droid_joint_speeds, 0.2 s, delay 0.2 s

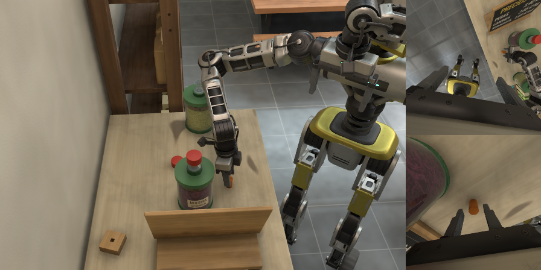R joints 47 64 -64 110 -105 80 114, 378 -276 46, -4 12 -99, -95 -31 0, 44. L joints 142 7 -99 78 141 -99 71, 342 -22 475, 0 0 -100, 0 -100 0, 110. Torso joints 484. Base. Camera 1115 122 1053, -59 -40 -70, -56 83 -1

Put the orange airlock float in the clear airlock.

[0.00, 0.00, 0.00, -0.02, 0.01, 0.00, -0.02, 0.83, 0.00, 0.00, 0.00, 0.00, 0.00, 0.00, 0.00, 0.00, 0.000, 0.000, 0.000, 0.00]
